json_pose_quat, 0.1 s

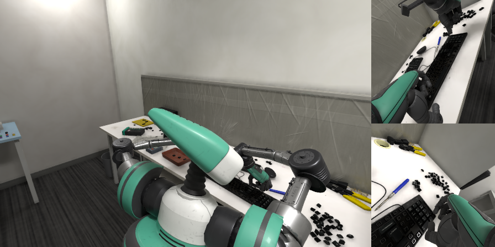R 553 -93 88, 1 1 -100, 11 -99 -1, 10, tips 18 29 106, 18 64 108, 6 43 74, -10 40 66, -21 39 59. L 545 194 87, 0 0 -100, -70 71 0, 27, tips 17 -18 107, 17 -75 108, 6 -43 74, -10 -40 66, -21 -39 59. Base. Camera -280 -267 702, 76 56 -33, 59 -81 -1
{"right": {"position": [0.553, -0.093, 0.088], "rotation": [0.005, -0.998, -0.055, -0.006], "gripper": 0.010, "thumb": [0.018, 0.029, 0.106], "index": [0.018, 0.064, 0.108], "middle": [0.006, 0.043, 0.074], "ring": [-0.010, 0.040, 0.066], "little": [-0.021, 0.039, 0.059]}, "left": {"position": [0.545, 0.194, 0.087], "rotation": [0.003, 0.379, -0.925, 0.001], "gripper": 0.027, "thumb": [0.017, -0.018, 0.107], "index": [0.017, -0.075, 0.108], "middle": [0.006, -0.043, 0.074], "ring": [-0.010, -0.040, 0.066], "little": [-0.021, -0.039, 0.059]}, "base": [0.000, 0.000, 0.000]}

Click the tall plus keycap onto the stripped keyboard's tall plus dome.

{"right": {"position": [0.553, -0.091, 0.088], "rotation": [0.003, -0.998, -0.055, -0.005]}, "left": {"position": [0.545, 0.196, 0.086], "rotation": [0.004, 0.379, -0.925, 0.003], "thumb": [0.016, -0.018, 0.107], "ring": [-0.010, -0.041, 0.065]}, "base": [0.003, 0.021, -0.004]}
